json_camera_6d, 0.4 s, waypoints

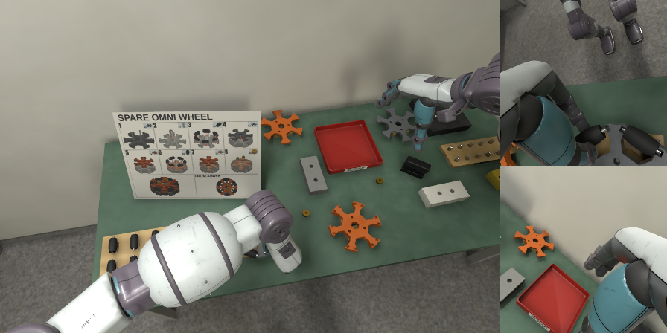R 364 -107 728, 3 51 86, -36 -80 48, 119, tips 21 -14 152, 30 130 154, 6 130 155. L 68 223 830, -12 9 99, -64 -76 -1, 8, tips 21 -37 153, 24 -75 155, 9 -56 79. Base. Camera 1687, -3 -51 -86
{"right": {"position": [0.364, -0.107, 0.728], "rotation": [-0.932, 0.325, -0.158, -0.360, -0.798, 0.484], "gripper": 0.119, "thumb": [0.021, -0.014, 0.152], "index": [0.030, 0.130, 0.154], "middle": [0.006, 0.130, 0.155]}, "left": {"position": [0.068, 0.223, 0.830], "rotation": [-0.755, 0.639, -0.148, -0.645, -0.764, -0.009], "gripper": 0.008, "thumb": [0.021, -0.037, 0.153], "index": [0.024, -0.075, 0.155], "middle": [0.009, -0.056, 0.079]}, "base": [0.000, 0.000, 0.000]}

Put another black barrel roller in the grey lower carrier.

{"right": {"position": [0.364, -0.107, 0.729], "rotation": [-0.933, 0.324, -0.159, -0.360, -0.798, 0.484], "gripper": 0.119, "thumb": [0.021, -0.014, 0.152], "index": [0.030, 0.130, 0.154], "middle": [0.006, 0.130, 0.155]}, "left": {"position": [0.069, 0.222, 0.833], "rotation": [-0.729, 0.668, -0.146, -0.674, -0.739, -0.017], "gripper": 0.000, "thumb": [0.024, -0.049, 0.150], "index": [0.026, -0.063, 0.151], "middle": [0.009, -0.056, 0.079]}, "base": [0.000, 0.000, 0.000]}
